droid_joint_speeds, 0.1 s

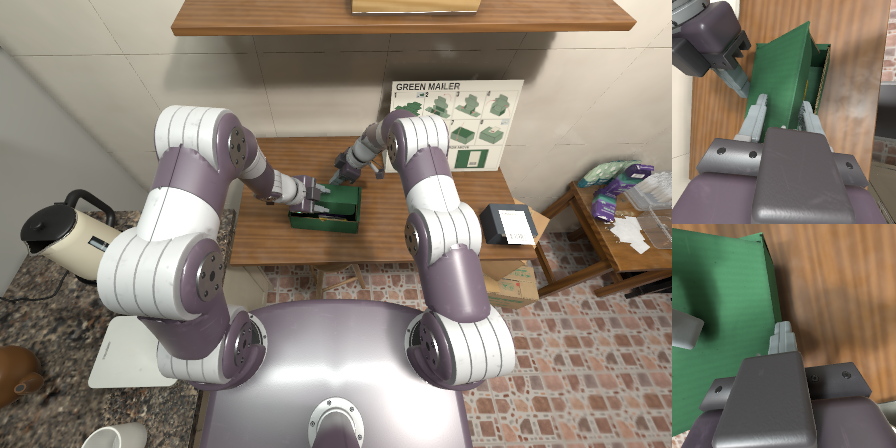R joints -9 69 -5 73 -136 -44 71, 578 4 79, 3 50 -87, 100 -8 -1, 0. L joints -6 19 47 93 -79 -31 -11, 473 36 124, 34 -54 -77, -90 6 -44, 47. Torso joints 843. Base. Head 0 60. Camera 10 0 792, 50 0 -87, 0 -100 0

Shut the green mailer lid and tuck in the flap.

[0.00, 0.01, 0.00, -0.01, -0.01, -0.01, 0.01, 1.00, 0.01, -0.23, 0.66, -0.23, 0.79, -0.22, -0.95, 0.47, 0.000, 0.000, 0.000, 0.00, 0.00, 0.00]
